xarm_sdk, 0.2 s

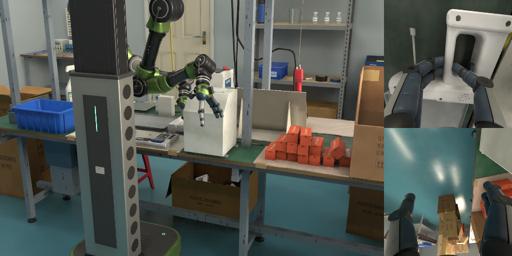R -4 -462 973, -4 -30 -95, 99 -14 0, 126, tips 0 -75 146, 12 74 147, -12 74 147. L 493 -129 789, 4 -15 -99, -100 -5 -3, 10, tips 0 14 144, 12 -13 145, -12 -13 146. Base. Camera -1633 -1087 1468, 88 38 -29, 40 -92 -1
right.set_servo_cartesian([-4.0, -462.1, 972.9, 179.8, 17.9, 82.2])
right.set_gripper_position(850)
right.move_thumb(0.0, -74.9, 145.6)
right.move_index(11.5, 73.7, 146.7)
right.move_middle(-11.5, 73.7, 146.7)
left.set_servo_cartesian([493.2, -129.3, 789.4, -178.1, -8.8, -87.2])
left.set_gripper_position(67)
left.move_thumb(0.0, 14.0, 144.2)
left.move_index(11.5, -13.0, 145.2)
left.move_middle(-11.5, -13.0, 145.7)
base.move(0.0, 0.0, 0.0)

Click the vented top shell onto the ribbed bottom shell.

right.set_servo_cartesian([-4.3, -462.0, 972.8, 179.8, 17.9, 82.1])
left.set_servo_cartesian([497.5, -129.0, 789.5, -178.2, -8.7, -87.2])
left.set_gripper_position(0)
left.move_thumb(0.0, -7.0, 134.3)
left.move_index(11.5, 4.9, 137.2)
left.move_middle(-11.5, 6.0, 136.6)
